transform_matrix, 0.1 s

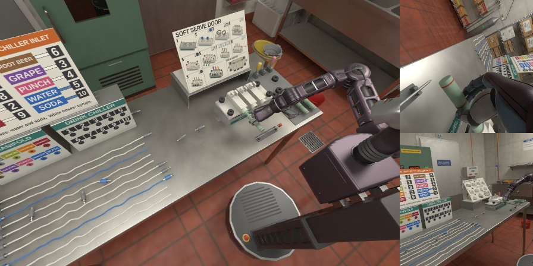R 401 106 925, 34 9 -94, -28 96 0, 18, tips 12 24 104, 20 55 105, 5 55 105, -9 36 47, -18 35 43. Base. Camera -32 552 1703, 48 -18 -86, -29 -96 4
matrix: -0.900 -0.276 0.337 0.401 -0.259 0.961 0.095 0.106 -0.350 -0.002 -0.937 0.925; gripper: 0.018; thumb: 0.012 0.024 0.104; index: 0.020 0.055 0.105; middle: 0.005 0.055 0.105; ring: -0.009 0.036 0.047; little: -0.018 0.035 0.043
base: 0.000 0.000 0.000

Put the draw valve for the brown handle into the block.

matrix: -0.900 -0.276 0.338 0.403 -0.259 0.961 0.095 0.107 -0.351 -0.002 -0.936 0.926; gripper: 0.003; thumb: 0.013 0.040 0.099; index: 0.019 0.047 0.103; middle: 0.005 0.047 0.102; ring: -0.009 0.035 0.047
